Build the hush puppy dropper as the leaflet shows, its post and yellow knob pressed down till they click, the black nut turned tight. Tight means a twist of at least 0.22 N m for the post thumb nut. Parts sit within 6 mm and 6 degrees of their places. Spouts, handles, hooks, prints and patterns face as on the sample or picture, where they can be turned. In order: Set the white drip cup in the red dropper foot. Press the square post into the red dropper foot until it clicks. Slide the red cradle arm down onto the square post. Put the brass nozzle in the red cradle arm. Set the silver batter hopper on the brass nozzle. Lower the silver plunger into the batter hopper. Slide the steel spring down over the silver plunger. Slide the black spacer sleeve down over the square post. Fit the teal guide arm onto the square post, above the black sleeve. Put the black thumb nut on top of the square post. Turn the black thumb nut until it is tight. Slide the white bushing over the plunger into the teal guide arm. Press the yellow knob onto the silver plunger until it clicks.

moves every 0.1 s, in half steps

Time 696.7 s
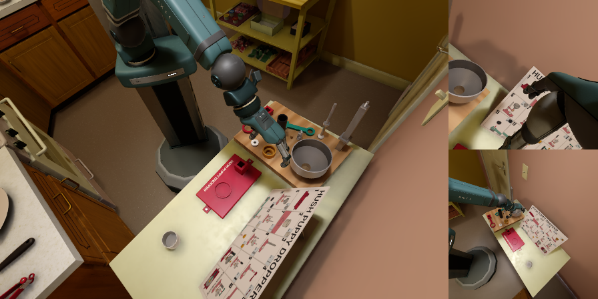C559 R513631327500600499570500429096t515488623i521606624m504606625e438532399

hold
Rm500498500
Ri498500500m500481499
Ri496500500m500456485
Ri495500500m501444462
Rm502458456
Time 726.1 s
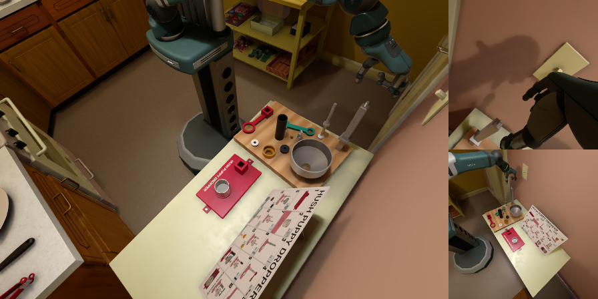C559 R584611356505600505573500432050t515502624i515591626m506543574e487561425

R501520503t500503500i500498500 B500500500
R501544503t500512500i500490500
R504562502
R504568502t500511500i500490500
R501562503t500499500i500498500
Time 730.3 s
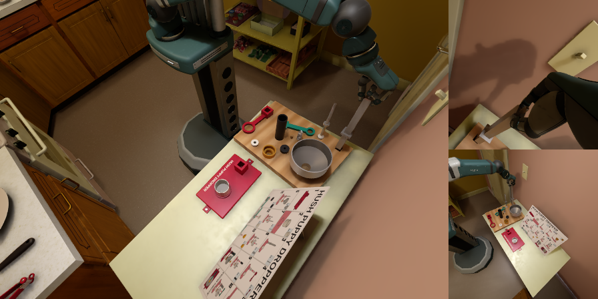C559 R584623357505600505573500432005t515532624i516560625m507545563e487561425

R452448505499502502500
R432446512499502502500
R415454524501504503500
R409466539
R413478556503504503500
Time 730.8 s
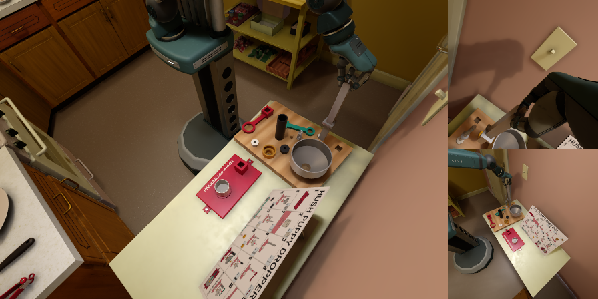C559 R565612363504600505571500430005t515532624i516560625m507545563e473539433

R420486568506504502500
R424496574506502502500
R423504576506502502500
R418508569504504502500
R414512558502504501500
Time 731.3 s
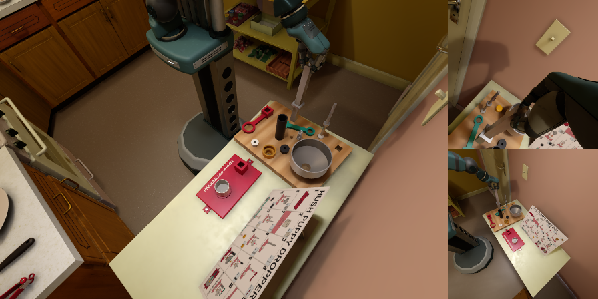C559 R543611382504600508569503428005t515532624i516560625m507545563e456523448

R408514541500506500500
R405514522498508499500
R413510506498508499500
R426508499497508501500
R443506495497506501500
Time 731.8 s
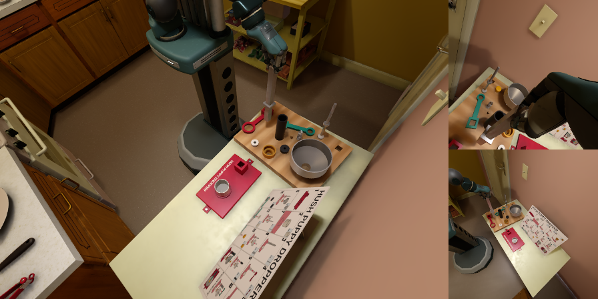C559 R520615388505600505564501423005t515532624i516560625m507545563e442517458

R460504496497506501500
R479500498
Rt507538481
R499498497
hold
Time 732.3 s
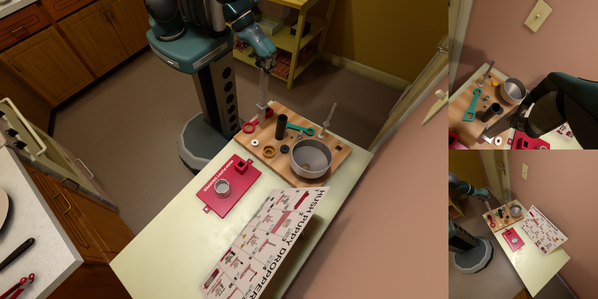C559 R515616387505600504562500422005t515532624i516560625m507545563e439516459

hold
R499498502500500500500
B503500501
B510500504
B521500509
